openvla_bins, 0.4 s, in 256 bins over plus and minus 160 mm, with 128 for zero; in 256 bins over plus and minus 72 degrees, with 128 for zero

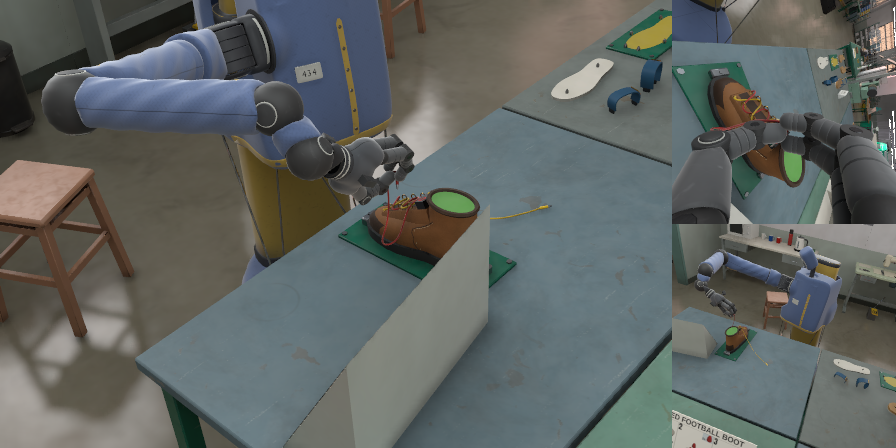R 110 -93 1655, 58 6 81, 58 -73 -36, 0, tips 0 -8 159, 15 4 159, -15 7 160. Base. Camera 1911, -9 -80 -59

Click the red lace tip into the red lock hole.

150 129 143 131 129 118 0 128 128 128 128 128 128 128 128 128 128 128 128
